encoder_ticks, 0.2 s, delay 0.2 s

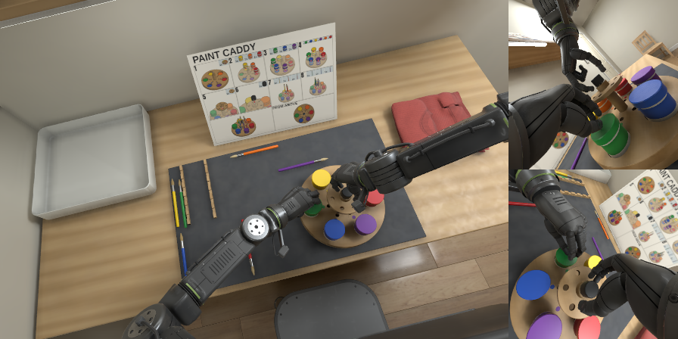R joints 95 29 -127 118 52 -50 77, 407 -67 135, -24 -14 -96, 84 47 -27, 40, tips 13 13 104, 20 65 105, 6 65 105, -9 35 53, -18 33 48. L joints 26 43 -67 101 120 -13 -83, 416 17 85, 21 -53 -82, -31 76 -57, 4, tips 13 -32 104, 20 -48 105, 5 -48 105, -8 -34 55, -18 -33 50. Torso joints 787. Base. Camera 195 154 894, 40 0 -91, -22 -97 -9
3130,2381,599,3390,2636,1476,2922,40,13,13,104,20,65,105,6,65,105,-9,35,53,-18,33,48,2339,2541,1286,3193,3419,1902,1109,4,13,-32,104,20,-48,105,5,-48,105,-8,-34,55,-18,-33,50,787,0,0,2048

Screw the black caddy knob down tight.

3140,2390,599,3292,3066,1653,1881,40,13,13,104,20,65,106,6,65,105,-9,34,55,-17,33,50,2333,2533,1291,3181,3420,1896,1100,27,10,-9,107,20,-49,105,5,-49,106,-8,-34,55,-18,-33,50,786,0,0,2048
